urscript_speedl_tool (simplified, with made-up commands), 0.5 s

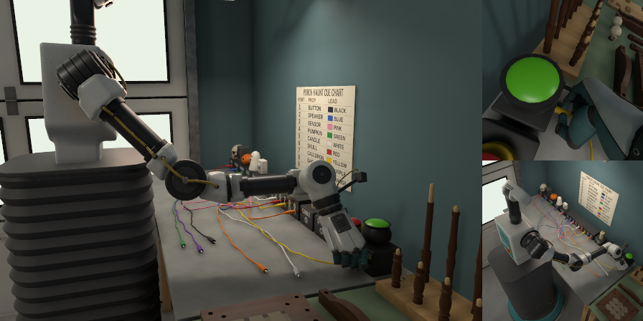R 254 406 787, 19 95 26, 27 21 -94, 0, tips 16 36 105, 19 55 108, 7 45 63, -10 43 56, -22 42 51. Base. Camera 419, 0 19 98, 100 2 0

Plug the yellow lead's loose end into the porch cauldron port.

speedl(in_tool([0.012, -0.004, -0.002, -0.02, 0.01, 0.08]), a=5)
rq_move(255)
set_thumb([0.000, 0.000, 0.000])
set_index([0.000, 0.000, 0.000])
set_middle([0.000, 0.000, -0.002])
set_ring([0.000, 0.000, 0.000])
set_little([0.000, 0.000, 0.000])
set_base([0.000, 0.000, 0.000])
